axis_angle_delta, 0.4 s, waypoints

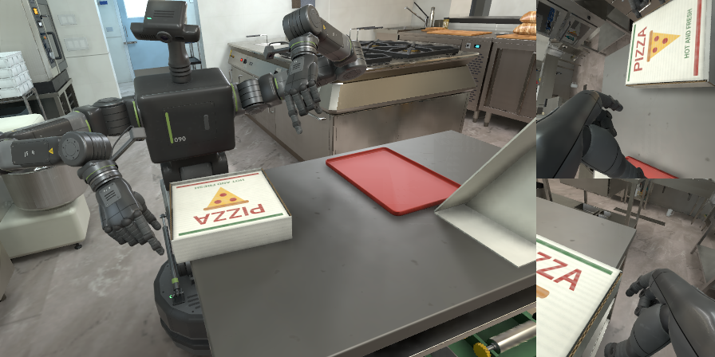R 572 -145 882, 2 42 -91, 100 1 3, 50, tips 15 2 124, 15 92 126, 6 44 74, -10 40 66, -22 39 59. L 478 238 1039, 19 30 -93, -65 75 11, 72, tips 15 12 123, 16 -106 123, 6 -44 74, -10 -40 66, -21 -39 60. Base. Camera 1168 -99 1279, -85 28 -46, 34 94 -6

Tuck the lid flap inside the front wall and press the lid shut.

right position: -0.6 4.0 -0.5; rotation: 0.30 0.43 -0.85 3.6; gripper: 5.1; thumb: 0.0 0.0 0.0; index: 0.0 0.0 0.0; middle: 0.0 0.0 0.0; ring: 0.0 0.0 0.0; little: 0.0 0.0 0.0
left position: 0.0 0.0 0.0; gripper: 7.2; thumb: 0.0 -0.1 0.0; middle: 0.0 0.0 0.0; little: 0.0 0.0 0.0
base: 0.0 0.0 0.0
